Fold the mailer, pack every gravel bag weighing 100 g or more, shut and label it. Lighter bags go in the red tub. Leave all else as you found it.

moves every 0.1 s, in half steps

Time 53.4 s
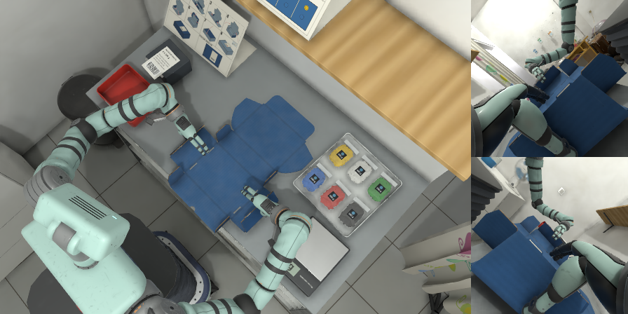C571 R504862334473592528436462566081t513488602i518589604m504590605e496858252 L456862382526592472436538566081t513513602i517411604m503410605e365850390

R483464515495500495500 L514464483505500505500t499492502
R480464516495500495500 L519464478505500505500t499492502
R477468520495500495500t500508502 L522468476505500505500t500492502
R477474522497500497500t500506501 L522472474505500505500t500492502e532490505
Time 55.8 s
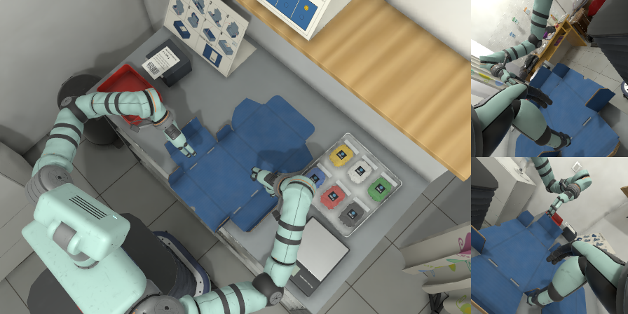C571 R510842342491600502431492572062t513500605i517572605m504578605e511833265 L449842373513599503431507572060t513497604i517428605m503424605e363831401

R511494525495500497500i500494500m500495500 L482496470509500496500t500494500i500506500m500505500
R511496525495500497500t500504500i500495500m500495500 L482496468509500498500t500494500i500505500m500505500
R511496525495500497500t500505500i500495500m500495500 L484496468509500498500t500495500i500505500m500505500e498504498
R511496525494500499500i500495500m500495500 L484496470509500498500t500495500i500505500m500505500e498506498
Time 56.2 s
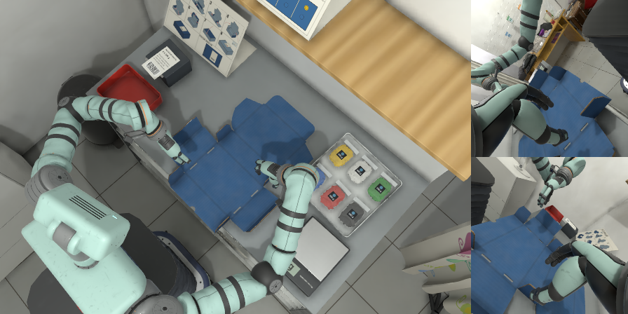C571 R513842348493600497430497572051t513506605i517566605m504572605e511828272 L445842367516598510431504572047t513491604i517434605m503429605e361831400

R510502521496500499500t500504500i500495500m500495500 L482498470511500498500t500495500i501505500m500505500
R508508518497500497500t500504500i500495500m500495500 L482502470511500496500t500496500i501505500m500505500
R507516514t500505500i500495500m500495500 L486508472507500497500t500496500i500505500m500505500
R503522507t500505500i500495500m500495500 L488516479504500499500t500496500i500505500m500505500
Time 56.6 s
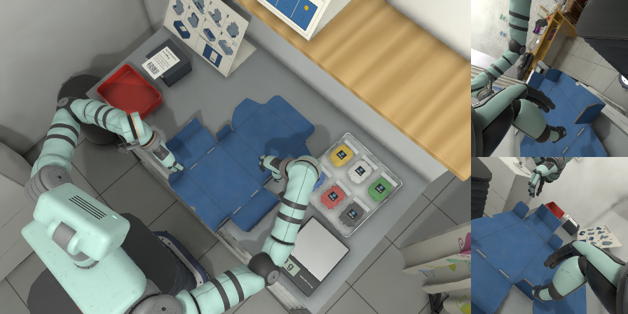C571 R516845352493600494430500571039t513511605i517559605m504566605e509826278 L441844361518597517431500572035t513485604i518441605m503436605e360832400

R500524502t500505500i500496500m500495500 L495524487t500496500i500505500m500505500
R500526498500500500500t500505500i500495500m500495500e488518508 L497530493502500500500t500496500i500505500m500504500
R500526498t500505500i500495500m500495500 L498530498t500496500i500505500m500505500
R498526498t500505500i500495500m500495500 L498528498t500496500i500505500m500504500
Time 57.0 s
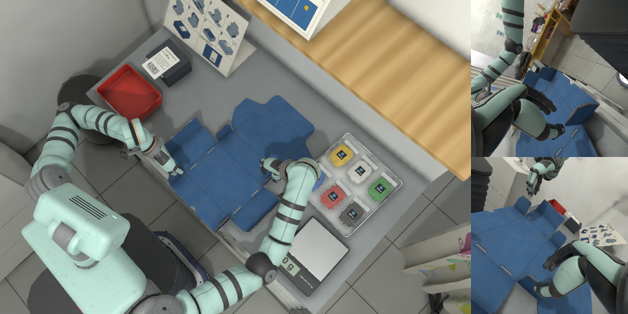C571 R516851353493600494430500571029t513516605i517554605m504560605e507829279 L441850360518597518431499572026t513482604i518446605m503441605e358836398

R498526498t500505500i500495500m500495500 L498528498t500496500i500505500m500505500e492532482
R498526498t500505500i500495500m500495500 L498530498t500496500i500505500m500505500e492532482
R498526498t500505500i500495500m500495500 L498530498t500496500i500505500m500504500e491528484
R498526498t500505500i500495500m500495500 L498530498t500496500i500505500m500505500
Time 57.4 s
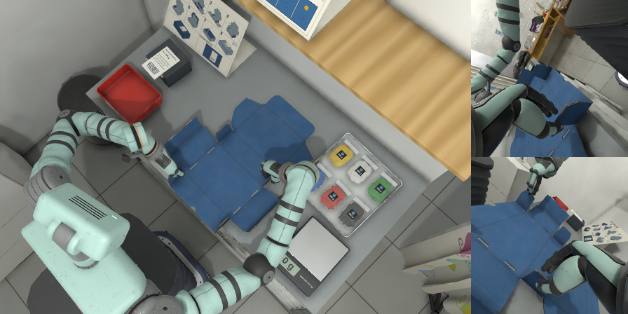C571 R516858353493600494430500571016t513522605i517548605m504554605e506833278 L441858360518597518431500572015t513477604i518452605m503447605e356843394

R498524498t500505500i500495500m500495500 L500528498t500496500i500505500m500505500
R498524498t500505500i500495500m500495500 L498526498t500495500i500505500m500505500
R498514498t500505500m500495500 L498516498t500495500m500505500
Rt500506500m500495500 Lt500495500m500505500
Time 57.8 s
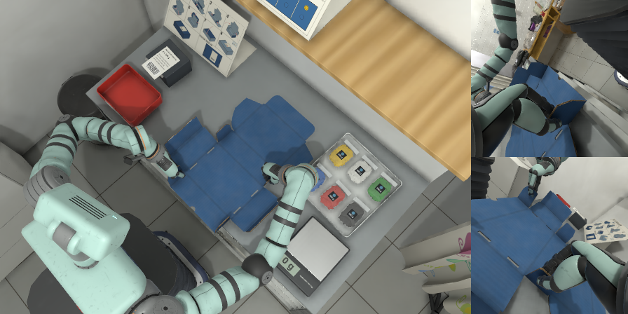C571 R516863353493600494430500571005t513528605i517543606m504548606e504835278 L441863360518597518431499572004t513472605i518457606m503453605e354846391

Rt500506500m500494500 Lt500495500m500505500
Rt500503500i500498500m500496500 Lt500499500i500503499m500501500
Rt501511496i499490496m500497498 Lt501488496i499511496m500502498
Rt502522489i498482491m500495495 Lt502478489i498518491m500505496
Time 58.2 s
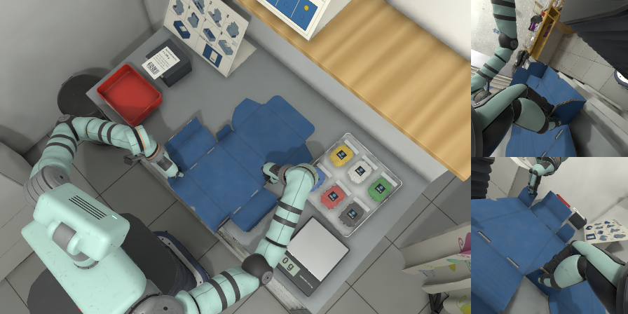C571 R516863353493600494430500571000t513530605i517541605m504543605e504835278 L441863360518597518431499572000t513470605i519458605m503456604e354846391

Rt504531483i498478488m500492494 Lt504470484i497522488m501508495
Ri498480489m500494496 Li496522488
Ri497478488m500493497 Li497523487m501507497
hold
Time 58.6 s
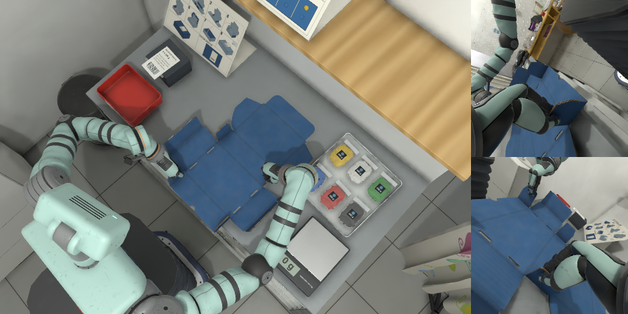C571 R516863353493600494430500571000t513532604i518541605m503542603e504835278 L441863360518597518430500572000t513468604i518458605m505458603e354846391

Ri497477487
hold
R499496496
hold
R499496496
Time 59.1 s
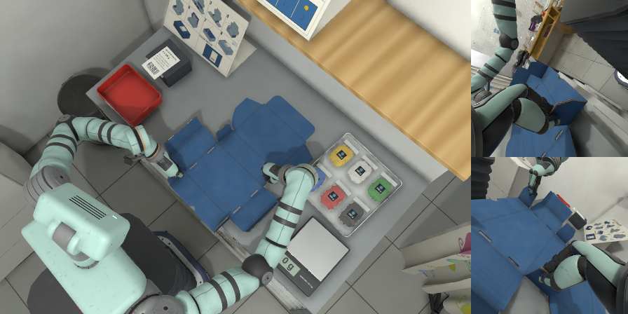C571 R516863352493600494430500571000t513531604i518541605m502542604e505836278 L441863360518597518430500572000t513468604i518458605m505458604e354846391

hold
hold
R491500496508500490500 L505500503492502509500
R481502494516502481500 L513502507482502517500
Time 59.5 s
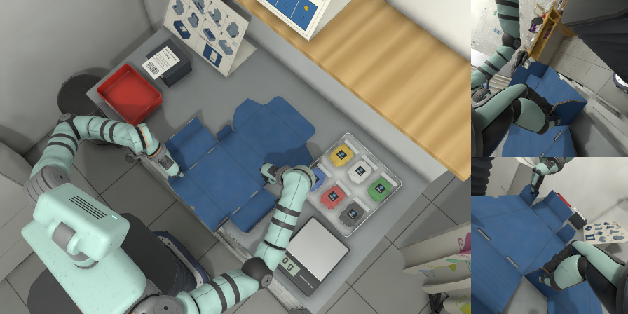C571 R515863352499600499430500572000t513531604i518540605m502541603e504837276 L442863360514598514431500572000t513468604i518459605m505458603e356846392

R482502488521502478500 L517500508479500522500
R485504486524500476500 L516502512476500526500
R486504487524498476500 L515502516476500526500
R485506484522500476500 L517504518476500526500
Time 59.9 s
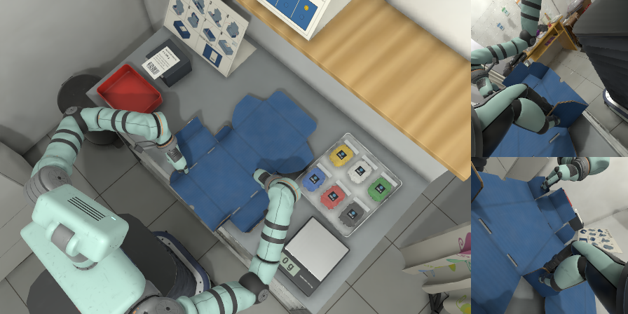C571 R512862351515598514431500572000t512531604i518540605m502541604e502847267 L444862361498600498431500572000t514468604i518459605m505458603e363840396

R480508479517500477500e473548463 L520508521480500526500e546488506
R474512476511502478500e475544466 L526510524484502525500
R473516476499504484500e486526472 L529516525491502521500
R473520476490504492500e496512483 L529522527501502515500
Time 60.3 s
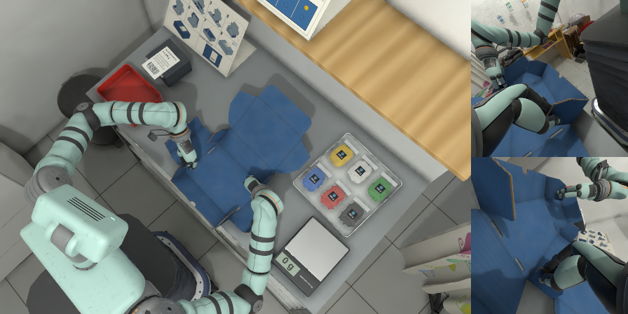C571 R507864346532593520433507574000t512531604i518540605m502541603e498854260 L449863366479597486432496573000t514468604i518459605m506458604e373836398

R474526478482504496500e498504489 L527530526510502508500
R474532478480506496500e499502496 L522536521518502502500
R478536481482506496500e495508495 L515540516524502491500
R481536484489504496500 L510540512526502485500
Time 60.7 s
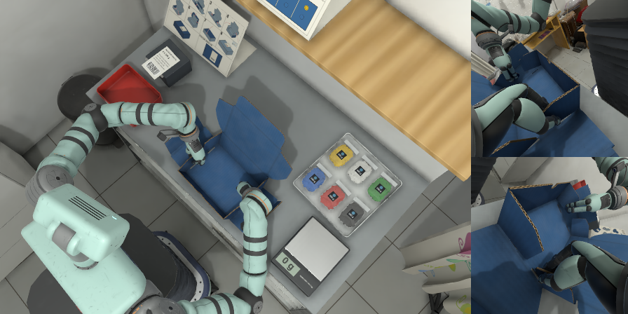C571 R502870341536593509436517575000t512531604i518540605m502542603e497855258 L455869371481598499433487573000t513468604i518459605m506458604e378836397

R488526487502502490500 L503528505517502489500
R494516490514500485500
R496510491520498482500 Lt504471484i497522488
R498508491523498480500
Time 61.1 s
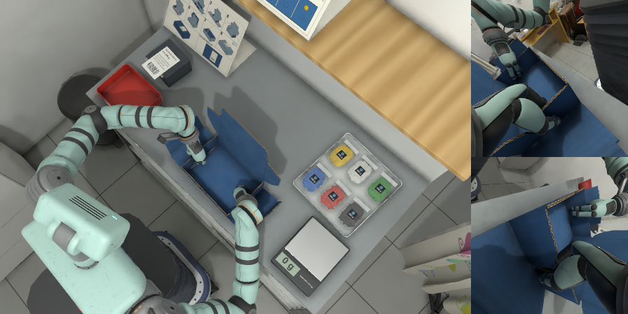C571 R501872340547586520438516576000t512531604i518540605m502542604e493861252 L455871372484599504432486572000t513469604i518459605m506458604e378839396

R497508493523498480500
R497508495523498480500
R497508495523498480500e459528464
R497506495522498482500e458526466
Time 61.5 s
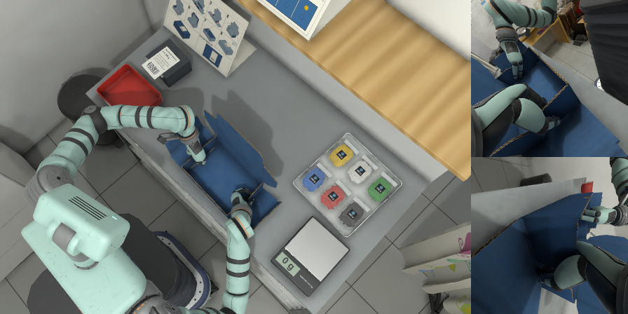C571 R501873340558574535438511578000t512531604i518540605m502542604e485867244 L455871372484599504432486572000t513469604i518459605m505458604e378839396

R497504495515500489500
R498504498505500495500
hold
hold
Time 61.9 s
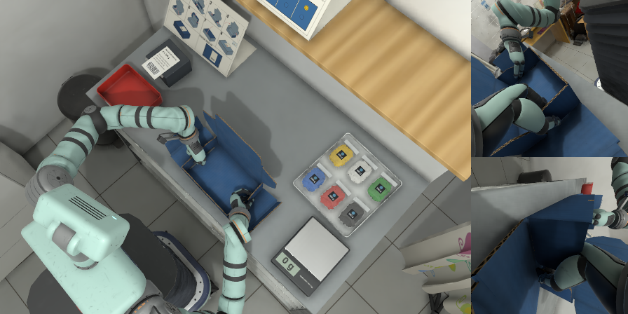C571 R500873340560570539438509578000t512531604i518540605m502542604e481869241 L455871372484599504432486572000t513469604i518459605m505458604e378839396

L496498499t504477490i498516492m499505497
L496490499t501492497i499506498m499502499
L499478496t500501500i500499500m500499500
L501462494t500501500m501498500
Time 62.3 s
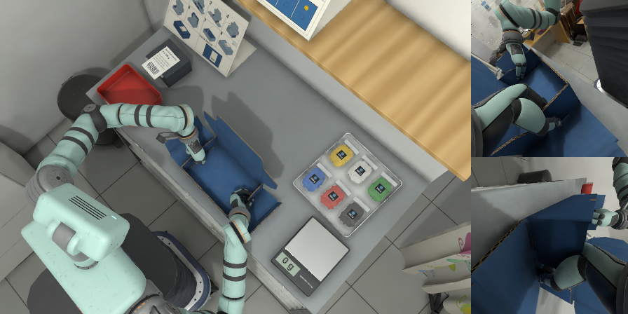C571 R500873340560570539438510578000t512531604i518540605m502542604e481869241 L455868372484599504433486573000t513471604i518459605m505458604e378837396

L501436496500500498500t500501499i500498500m501497500
L500412502499500496500t500501499i500495501m501497500
Rt504531483i497477486 L490412516491498486500t500503499i500491500m500494500
L483426529484494478500t500506500i500487499m499491501
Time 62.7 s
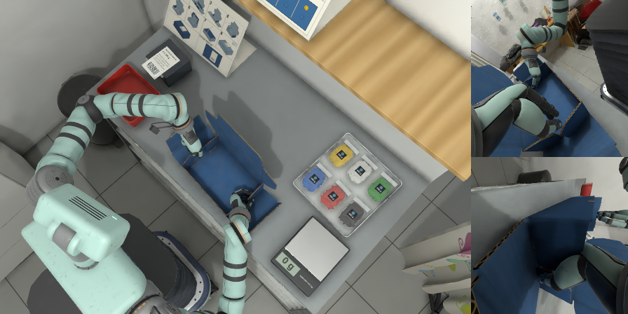C571 R500873340560570539438509578000t512531604i518540605m502542604e481869241 L454851374492600500431494572008t513474604i517455606m506453604e376829400

L480448535481492473500t500505501i500488499e451514500
L482464537480492471500t500501501m498494502
L480472537480492471500i500497501
L477474538482494471500
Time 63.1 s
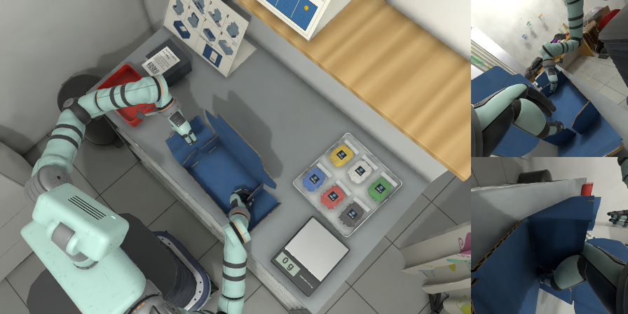C571 R500873340560570539438510578000t512531604i518540605m502541604e481869241 L451843382514598485428520567019t513477605i517445605m504446606e365832400

L475480540479494473500
L471488541479494473500
L462496545479496473500
L455504548477498473500
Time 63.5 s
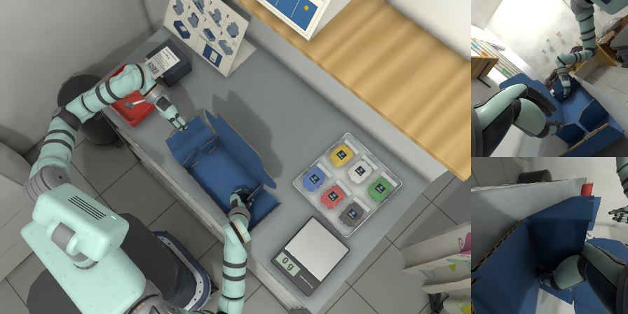C571 R500873340560570539438510578000t512531604i518540605m502541604e481869241 L444840391534589470433545559018t513476605i517445606m504446606e355839396

L453512547477500473500
L456514544479500475500
L474508527487500485500
L492502509
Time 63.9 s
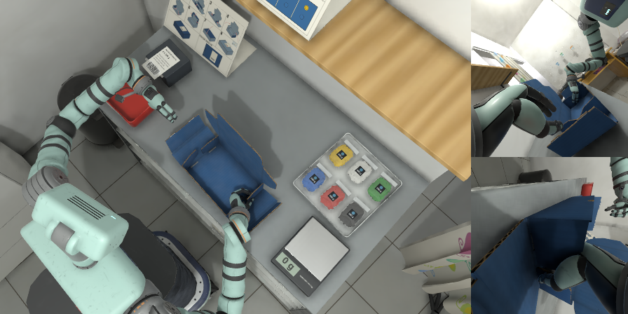C571 R500873340560570538438510578000t512531604i518540605m502541604e481869241 L437842399547578460441562552018t513476605i517445606m504446606e349845391

hold
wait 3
L501498496
hold
hold
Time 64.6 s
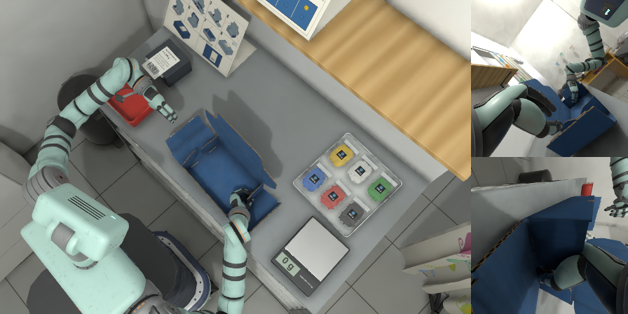C571 R500873340560570538438510578000t512531604i518540605m502541604e481869241 L437843399547579460441562552018t513476605i517445606m504446606e349845391

hold
L519494480510502512500t500504500i500495500m500495500
L538492459520506523500t500506500i500494500m500493500e530480521
L543492452523506525500
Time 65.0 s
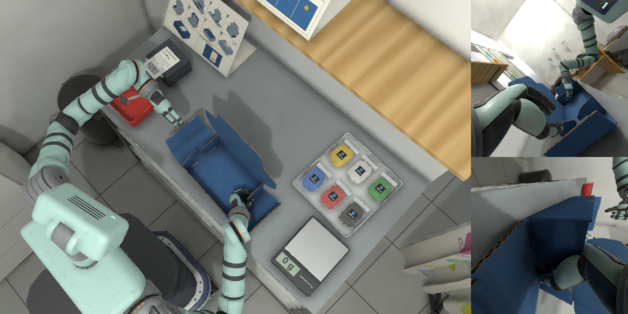C571 R500873340560570538438510578000t512531604i518540605m502541604e481869241 L442842393537587466437550559027t513480605i517441606m504441606e352843393

L541492454523506525500
Rt504531483i497477486m502493496 L536496455522506523500
L535504452522506523500
L533514454524506524500
